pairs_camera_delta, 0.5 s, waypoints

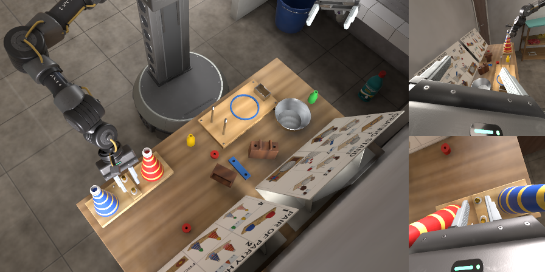R -233 150 1141, 27 75 60, -81 51 -27, 36. L 383 -353 1131, -49 83 -26, -77 -26 59, 110. Camera 1190, 3 -44 -90

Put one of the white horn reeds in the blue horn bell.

R: position x=+4 y=+19 z=+26 rotation rx=+0.0 ry=+0.0 rz=+0.0 grip=-10 | L: position x=+0 y=+0 z=+0
